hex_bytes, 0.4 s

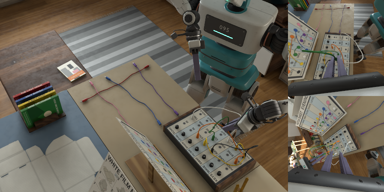R 241 1010 1017, 15 81 -57, 12 56 82, 26. L 357 1112 815, -38 86 33, 66 0 76, 11. Base. Camera 1325, 0 75 67, 100 0 0

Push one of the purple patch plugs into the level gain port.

A099DE83567D978AEDCB85FE7F7B6F800800800FFF800800800
